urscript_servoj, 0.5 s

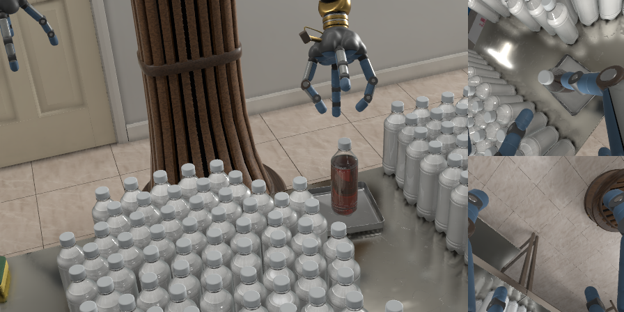R joints -15 106 80 116 72 91 -13, 456 -583 328, 0 0 -100, 0 100 0, 195, tips 0 -110 179, 109 0 179, 0 109 179, -109 0 179. L joints 32 87 -84 78 65 -58 123, 986 119 264, 64 -21 -74, -31 -95 0, 64, tips 0 42 179, 139 0 163, 0 -42 179, -140 0 163. Torso joints 393. Camera 2394 -497 1144, -81 20 -55, 29 95 -8
servoj([-0.2544, 1.8518, 1.4041, 2.0282, 1.2489, 1.5925, -0.2297]) # right
rq_move(0) # right
set_thumb([0.000, -0.110, 0.179]) # right
set_index([0.109, 0.000, 0.179]) # right
set_middle([0.000, 0.109, 0.179]) # right
set_ring([-0.109, 0.000, 0.179]) # right
servoj([0.5558, 1.5269, -1.4720, 1.3554, 1.1311, -1.0134, 2.1463]) # left
rq_move(171) # left
set_thumb([0.000, 0.042, 0.179]) # left
set_index([0.139, 0.000, 0.163]) # left
set_middle([0.000, -0.042, 0.179]) # left
set_ring([-0.140, 0.000, 0.163]) # left
set_torso([0.393])

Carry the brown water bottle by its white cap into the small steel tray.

servoj([-0.2553, 1.8512, 1.4040, 2.0270, 1.2494, 1.5925, -0.2280]) # right
servoj([0.5911, 1.5555, -1.4473, 1.4263, 1.1528, -1.0620, 2.1685]) # left
rq_move(169) # left
set_index([0.146, 0.000, 0.157]) # left
set_middle([0.000, -0.043, 0.179]) # left
set_ring([-0.146, 0.000, 0.158]) # left
